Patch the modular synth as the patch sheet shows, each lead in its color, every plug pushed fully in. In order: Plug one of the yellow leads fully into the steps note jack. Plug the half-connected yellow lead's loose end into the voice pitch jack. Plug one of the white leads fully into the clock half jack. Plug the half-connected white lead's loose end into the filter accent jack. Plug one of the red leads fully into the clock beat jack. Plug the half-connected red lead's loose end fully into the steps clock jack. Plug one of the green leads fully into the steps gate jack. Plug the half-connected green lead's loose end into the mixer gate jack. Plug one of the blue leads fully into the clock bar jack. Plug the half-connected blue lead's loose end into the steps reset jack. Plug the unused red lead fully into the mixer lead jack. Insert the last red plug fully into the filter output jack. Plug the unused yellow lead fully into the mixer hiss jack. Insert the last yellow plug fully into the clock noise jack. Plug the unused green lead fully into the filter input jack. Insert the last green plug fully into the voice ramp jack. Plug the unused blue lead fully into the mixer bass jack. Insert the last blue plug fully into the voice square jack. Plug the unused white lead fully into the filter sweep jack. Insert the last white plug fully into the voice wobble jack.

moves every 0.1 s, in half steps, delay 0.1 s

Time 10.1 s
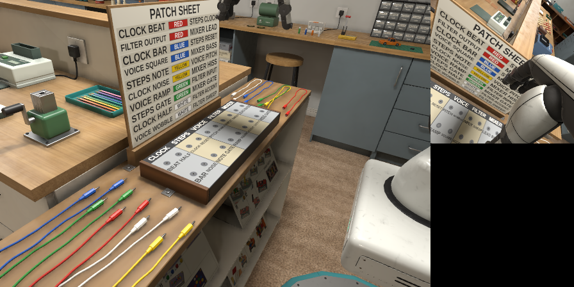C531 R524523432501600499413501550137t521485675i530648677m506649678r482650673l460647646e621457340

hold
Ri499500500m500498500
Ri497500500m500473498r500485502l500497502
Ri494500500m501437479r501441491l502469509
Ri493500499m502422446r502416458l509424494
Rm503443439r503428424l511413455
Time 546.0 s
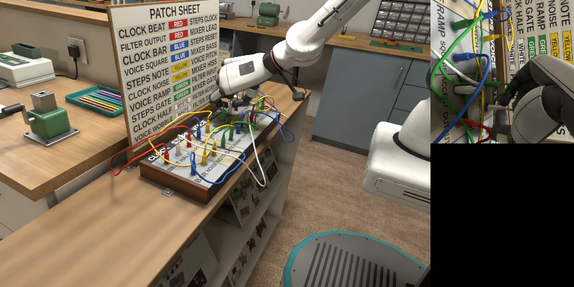C531 R517590456489580559402500482000t524552654i526580657m509561605r486557593l469555584e623458412

Rt500502499i500496498m500501500
Rt501504498i501495497m500500497r500500497l501500498
R501500501m500500496r500500496l501501497
Rm500500496l501501497
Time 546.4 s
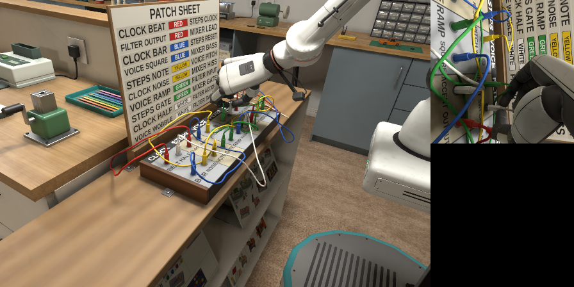C531 R517589456489580559402500482000t524552655i526578657m509562604r486557593l469555584e623458412

Rr500501498
Rl500500499
hold
R501502501
R500506503
R501508501
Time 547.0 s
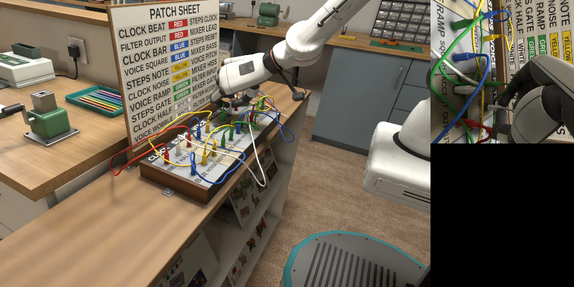C531 R517590456489580559402500482000t524552655i526578657m509562600r486558589l470556581e623458412

R501510499
R501510499
R500510503
R503512506
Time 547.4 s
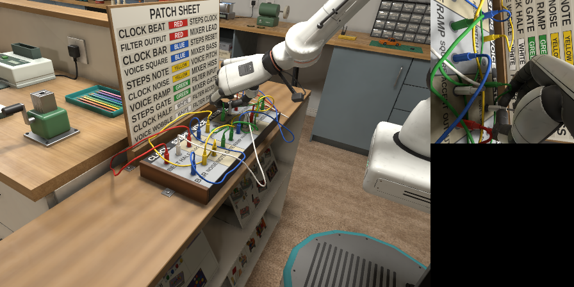C531 R517590456489580559402500482000t523552654i527578656m509562600r486558589l470556581e622458412

R506512506
R507514502t502505499i501495499m500500499r500500499l501500499
R508516500
R506516500t502507498i501494498m500500498r500500498l500500498
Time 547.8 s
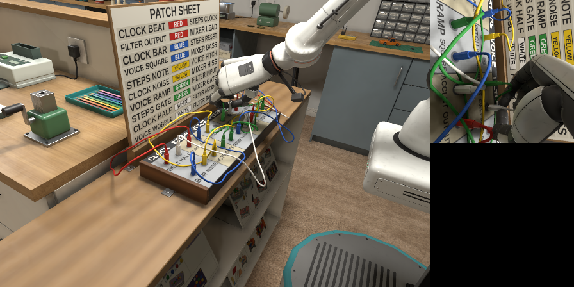C531 R517590456489580559402499482000t523552654i527578656m509562600r486558589l470556581e622458412

R501514501
R500514500t503507498i501492496m500500498r499501498
hold
Rt504508498i501491496m500501498r500501498l501501499
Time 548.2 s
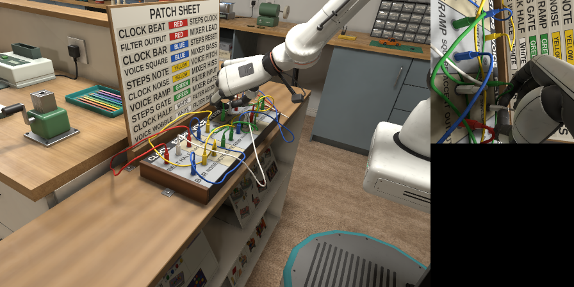C531 R517591456489580559402499482000t522553653i527578656m509562598r486558587l469556579e622458412

hold
R504514501t504510498i501490496m500500498l501501498
R504516501
R507518502t504511497i502489495m500500498r499500498
hold
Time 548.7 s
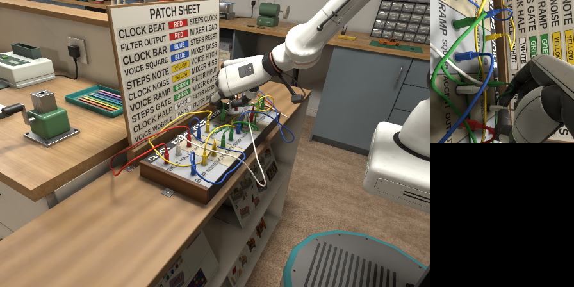C531 R517591456489580559402499482000t521553653i526578656m509562596r486559585l470558577e621458412

hold
R504518502t505512496i502488494m500500499r500501499l500500499
R504518499
R506516497t506513496i503487494m500501498r500501498l500501498
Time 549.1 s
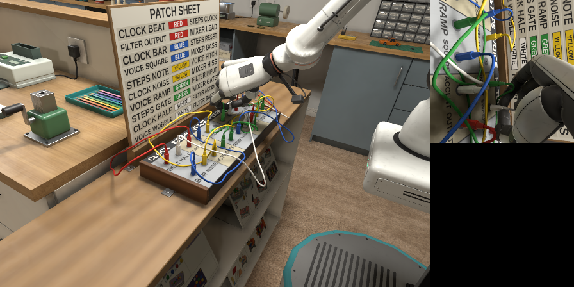C531 R517591456488580559402499482000t520553652i526578656m509563594r486559584l469558576e621458412

R506516497
Rt505514494i503486492m500501498r500501498
hold
Rt505515493i501484491m500500499l501500499
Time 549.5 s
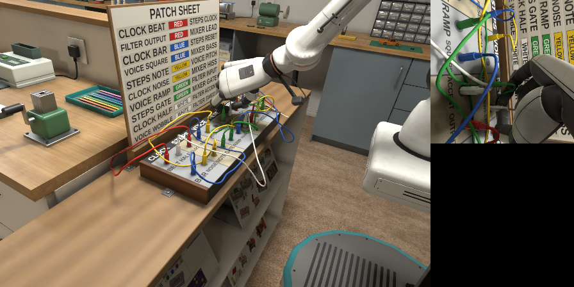C531 R517592455489580559402499482000t521553653i528578656m509564592r486560582l469559574e621459412

Rt505515494m500500499r500500499l500500499
R504506499t505510496i501490494m500499502r500499502l501499502
R504502499t504500500i500501499m500500503r500497505l501498505
Rt503493501i498509500m500500508r500497510l501498509
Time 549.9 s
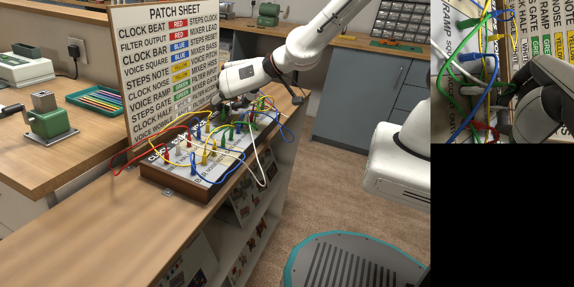C531 R517592455489580559402500482000t521553653i527578656m509563592r486560582l469558575e621459412

R504502499t503492502i498510501m500500509r500499506l501498508
R503500500t502492502i498509501m500501506r500500503
Rt501497501i499506501m500500503r500500503
Ri499504500m500500503l500500501
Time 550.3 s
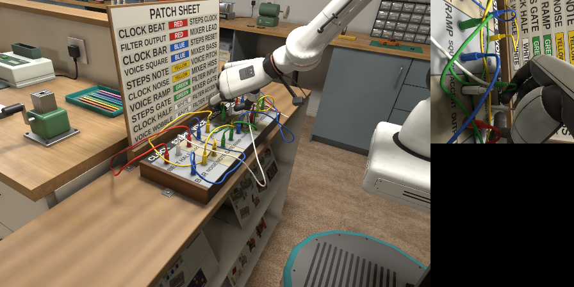C531 R518592455489580559402500482010t525545655i525588657m509564601r486557590l470555584e621459412

Rt499501500i499502500r500500503l500500501
Ri500499500
Ri500497500m500499502
R501496499t500498500i500500499
R503488492500498503500
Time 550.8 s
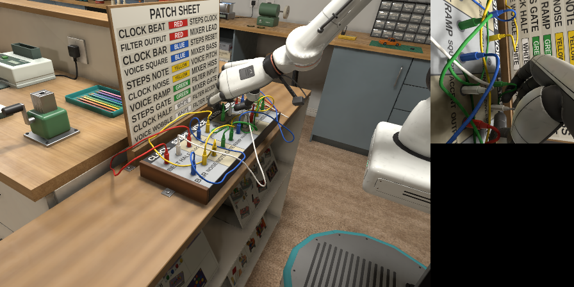C531 R518592455489580559402500482010t524545655i525590657m509563604r486557593l470555585e621458412

R507476485501496504500i500501500
R509466483503496506500
R506458483501498507500
R505450485501498510500
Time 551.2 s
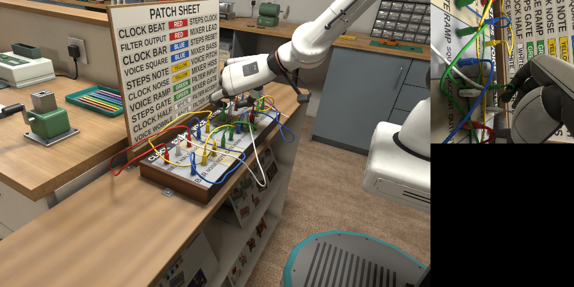C531 R519586452485578560402497480012t524543655i525591657m509562605r486557593l470555585e629457410

R507448487503498509500i500500499
R506462494500500500500
R500480497499504493500
R497486500497506491500
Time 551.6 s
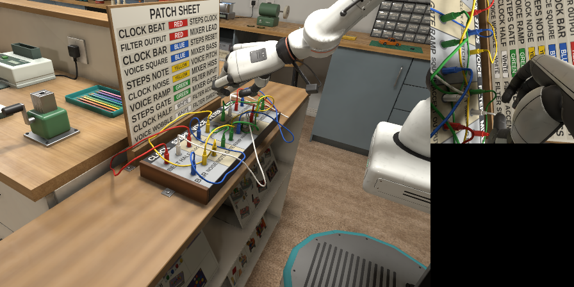C531 R519577450482578561402494479012t524543655i525590656m509562605r486557593l470555585e637456408

R499486499496504490500
R499488496496502490500
hold
R501498499
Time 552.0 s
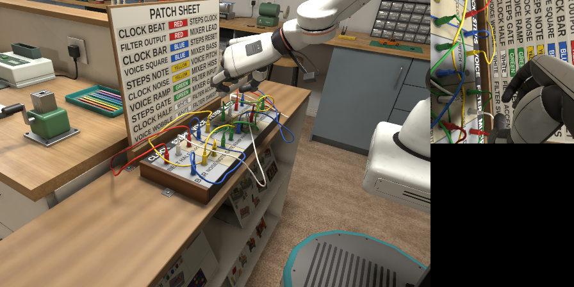C531 R519575449489580559402500482012t524543655i525590656m509562605r486557593l470555585e637456408

hold
hold
R511492506496508504500t500501499
R520484512491516508500t500503498i500498499m500500499r500500499l501500499
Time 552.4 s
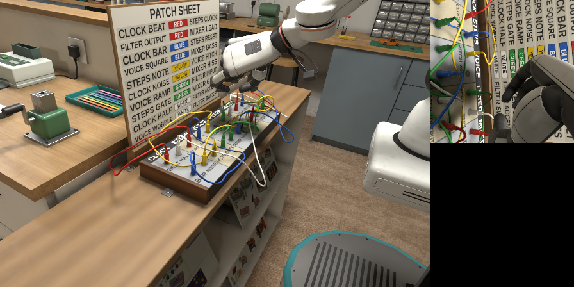C531 R519575449489580559402500482012t524543655i525590656m509562605r486557593l470555585e637456408

R527478516488520514500t500501500i500498501m499500500r500500501l501500500
R532478519484524515500t500502500i500498500r499500500
R532482525484528515500t501504499i501496499m500500497r500500497l500501497
R529488527483530514500t500499500i500499500m500500501r500500501l500500501
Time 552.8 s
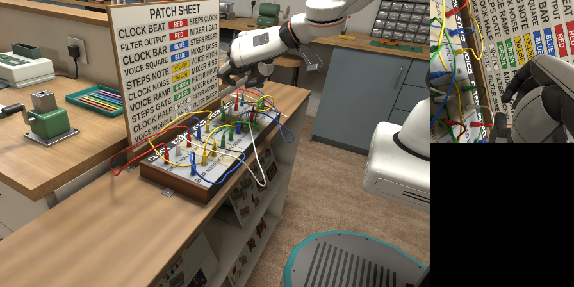C531 R524571452490584553401490497010t524545654i525589657m509562605r486557593l470555585e645455406

R525496529484530512500r500500501l500500501
R523502533484530512500t500497501
R520506536484530510500i500501500
R520508541484530510500
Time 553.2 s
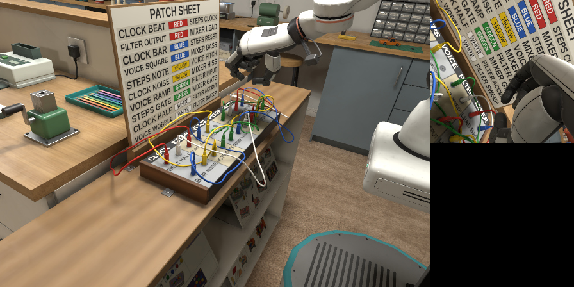C531 R530570457492590544404481522010t524544654i525588657m509562605r486557594l470556585e649456405

R516508543486530511500
R515506544486530511500
R512502547487532512500
R510500548490532513500
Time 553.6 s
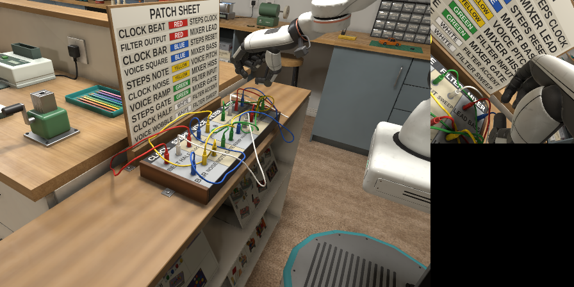C531 R534572466493594533414477546010t525544654i525589657m509562605r486557594l470556585e647455406

R509498547490530513500
R509496547488530514500
R509498547490532515500
R509500547490532515500
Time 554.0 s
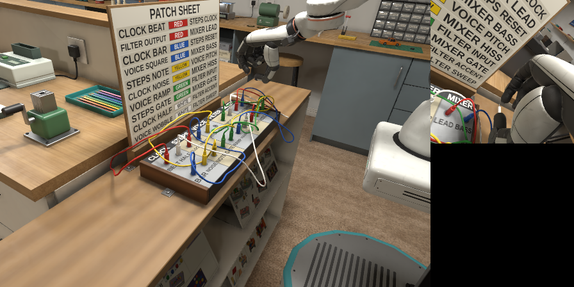C531 R535572476490596526430475567010t525544654i525589657m509562605r486557594l470556585e643455407

R508498545490530515500
R508498543490530515500
R508502540490530518500
R508504537490530518500
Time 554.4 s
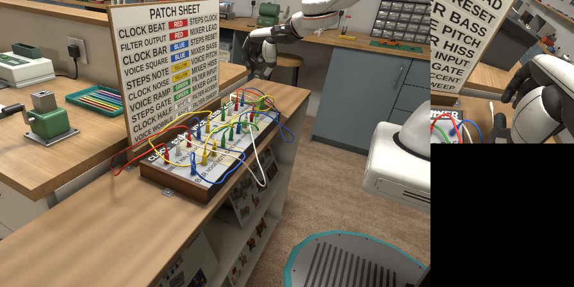C531 R537572487483597519455475585010t525544654i525589657m509562605r486557594l470556585e639456410

R512512536490530515500
R513518534488530514500
R515522533488530514500
R514522529490530515500
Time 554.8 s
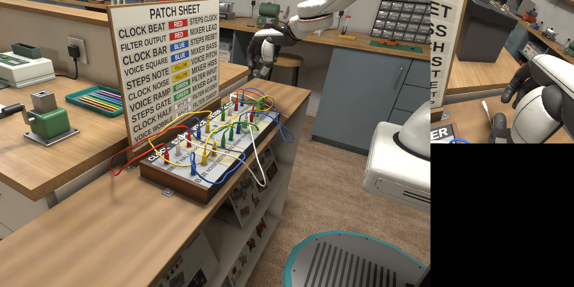C531 R539576495475596515479479596010t525544654i525589657m509562605r486557594l470556585e634456413

R512522524490530515500
R511520523490530515500
R509522521491530517500
R509520521491530517500
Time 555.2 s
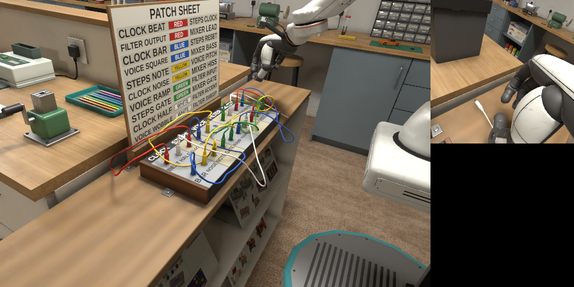C531 R540581500466593514504487599010t525544654i525589657m509562605r486557594l470556585e629457417

R511516523491532517500
R511516520491530517500
R508536517491524511500
R505556514491518503500
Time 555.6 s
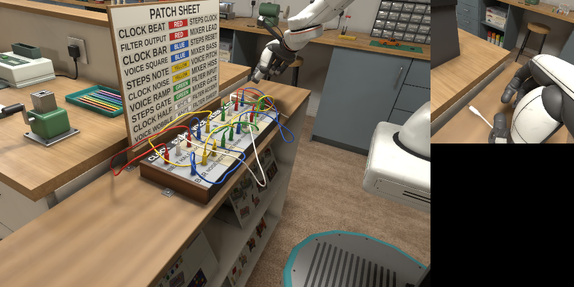C531 R542584505458589516525495597010t525544654i525589657m509562605r486557594l470556585e626458419

R503556509494512497500
R501544501496504496500
R501526499
hold
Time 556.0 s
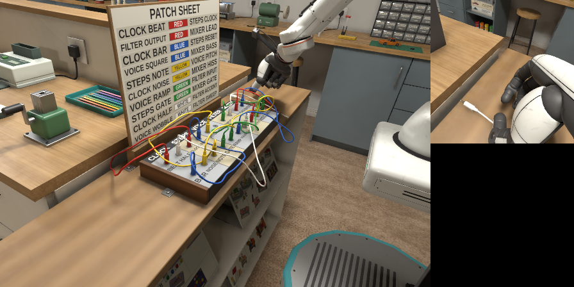C531 R542596507460590515534500594010t525544654i525589657m509562605r486557594l470556585e617462426

hold
hold
hold
hold
R500498503493500498500
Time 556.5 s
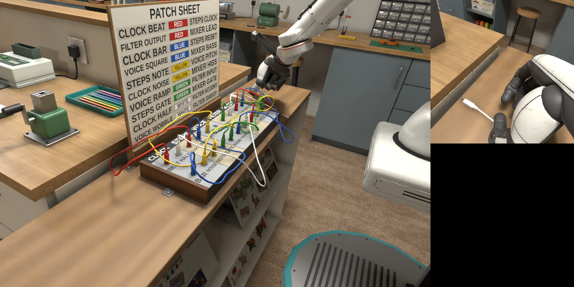C531 R542597507460590514534500594010t525544654i525589657m509562605r486557594l470556585e616462426

R500498506486500500500
R500500508480500505500
R500500508477500508500
R498498510479496509500
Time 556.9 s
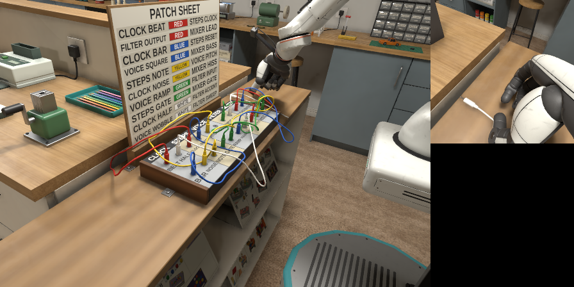C531 R542597507459591506534509593010t525544654i525589657m509562605r486557594l470556585e617462427

R498498510481496512500
R501500507483496514500
R501500507486496517500
R500500506491494517500
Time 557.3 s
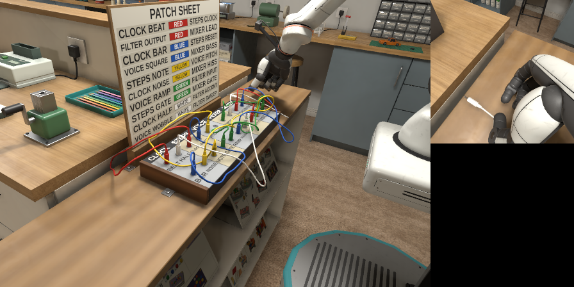C531 R541597508450586490530528591010t525544654i525589657m509562605r486557594l470556585e620462431

R500502506495494515500
R501502504498496516500
R501500504503498514500
R500500503505498511500
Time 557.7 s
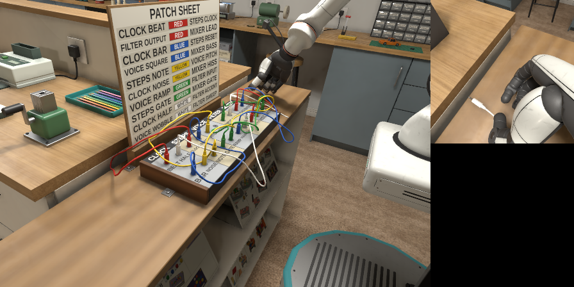C531 R540598509440579486523534591010t525544654i525589657m509562605r486557594l470556585e621463433

R498500504508498509500
R499500501513498507500
R499500501515500505500
R500498503520502500500
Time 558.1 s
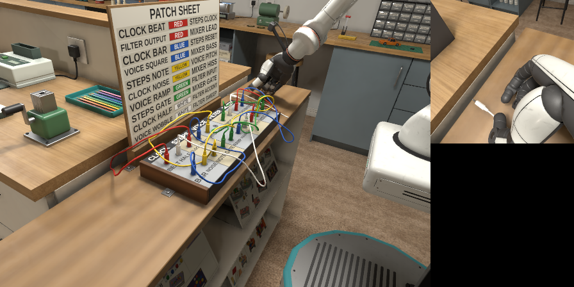C531 R539598510436576488519531593010t525544654i525589657m509562605r486557594l470556585e621463434

R500500503523502495500
R497500503524502491500
R496500501521502488500
R494500500520502486500
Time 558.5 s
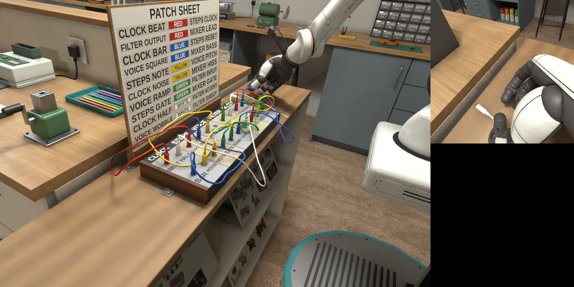C531 R538597512437578499519517597010t525544654i525589657m509562605r486557594l470556585e619463433

R494498500517504486500
R496500499512504486500
R496500499507502490500
R499498499504500496500
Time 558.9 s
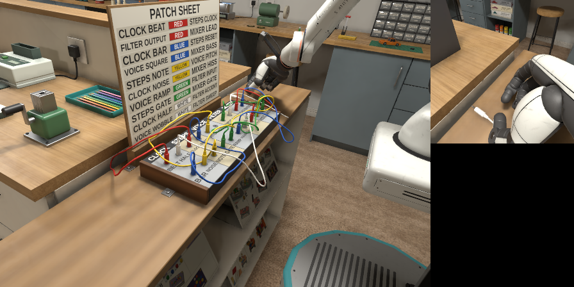C531 R537598512447584511522501597010t525544654i525589657m509562605r486557594l470556585e615464431

R500498500501500499500
hold
hold
R483506502
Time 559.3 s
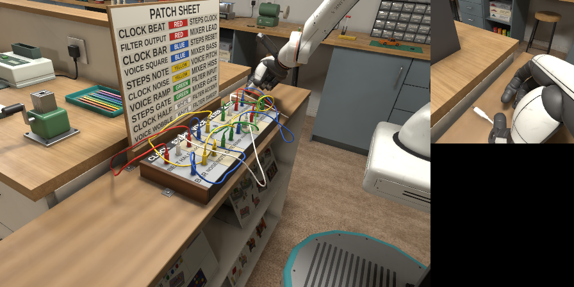C531 R537598512448585512522500597010t525544654i525589657m509562605r486557594l470556585e615464431

R466512505501500501500
R459518506
R462518506501498501500
R472520505
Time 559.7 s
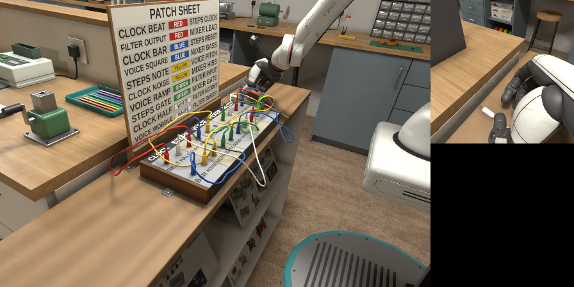C531 R531601514448585512522500597010t525544654i525589657m509562605r486557594l470556585e610467434

R484520504
R490520501500502500500
R496518499499502499500
R499510499
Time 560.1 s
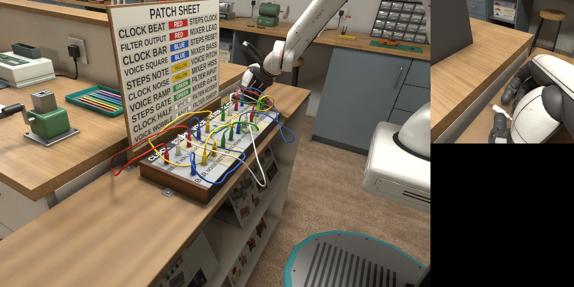C531 R526606515448585512522500598010t525544654i525589657m509562605r486557594l470556585e605470437

hold
hold
Rt499505500i500495500
hold
hold
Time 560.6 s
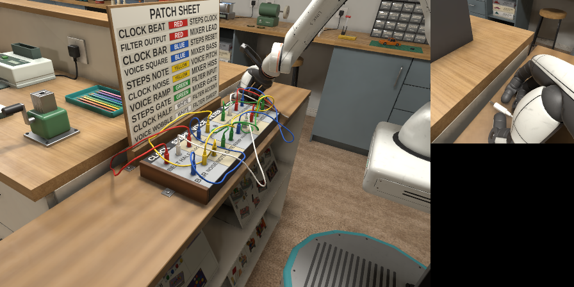C531 R526607514449585512522500598007t525546654i525587656m509562605r486557594l470556585e604471437

Rt500503500i501495500
hold
Ri500495500
Rt499502501i500495500
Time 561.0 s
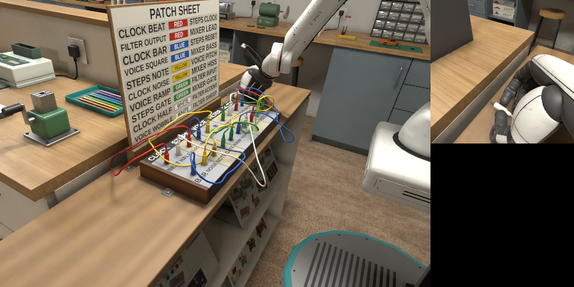C531 R526607514449585512522500598001t525550654i526582657m509562605r486557594l470556585e604471437

Rt499503501i500495500
Rt499499501i500498500
Rt500501499i501499498m500500499r500500499l500500499
R501502501t500502498i501497497m500500496r500500496l501500496
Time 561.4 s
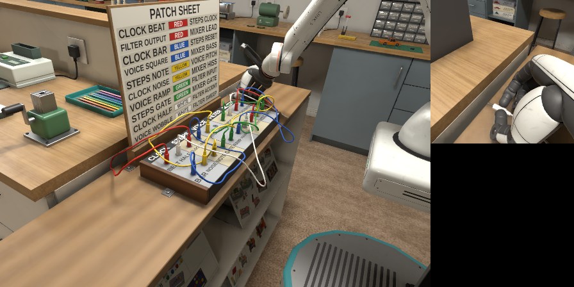C531 R526607514449585512522500598000t525551655i526579657m509562605r486557594l470556585e604471437

Rm500500495
R503498500t500503499i500497499m500500495r500500496l501501496
R501492499i500498500m500500495r500500496l501501496
R501486499m500500496r500500496
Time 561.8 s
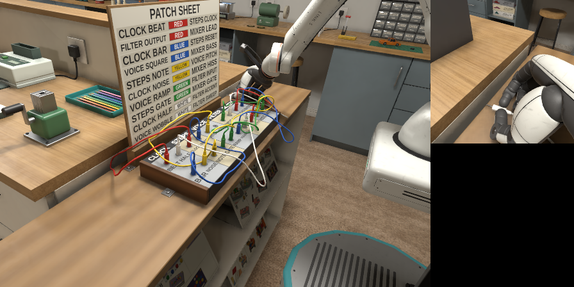C531 R526607515449585512522500597000t525552653i527577655m509562600r486557589l470556580e604471437

R504482499t500501500i500499500m500500496r500501496l500501497
R506480497t500502500m500501498r500502498
R507476499
R510476499m500500501
